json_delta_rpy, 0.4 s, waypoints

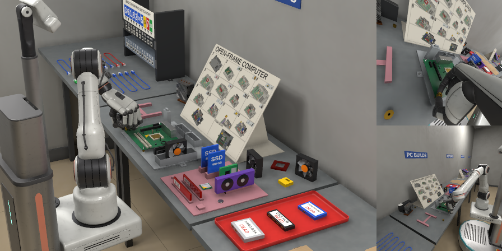R 389 381 821, 0 0 -100, 61 -79 0, 0, tips 23 49 155, 27 79 157, 9 62 102, -14 58 91, -30 57 81. Base. Camera -632 -1629 1888, 50 76 -42, 83 -55 0

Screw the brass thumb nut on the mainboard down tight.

{"arm": {"position": {"x": -0.2, "y": 0.3, "z": -0.1}, "grip": 0.06, "thumb": {"thumb_x": 2.8, "thumb_y": -5.4, "thumb_z": -0.2}, "index": {"index_x": -1.8, "index_y": 5.3, "index_z": -0.3}, "middle": {"middle_x": 0.0, "middle_y": 0.0, "middle_z": -0.3}, "ring": {"ring_x": -0.1, "ring_y": 0.0, "ring_z": -0.7}, "little": {"little_x": 0.0, "little_y": 0.0, "little_z": -0.4}}}
